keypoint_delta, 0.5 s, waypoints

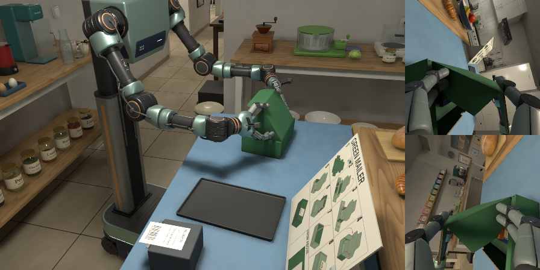R 224 581 1157, 82 16 55, 8 92 -39, 87, tips 0 -52 145, 12 51 147, -12 52 146. L 312 583 1340, 8 16 -98, -35 -92 -18, 87, tips 0 52 145, 12 -50 147, -12 -52 146. Base. Camera 734, -1 48 88, 100 3 0

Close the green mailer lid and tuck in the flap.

R467525509493519510537453448t500500500i500500500m500498501 L478493521485539497569461510t500499500i500500500m500502500 B500500500
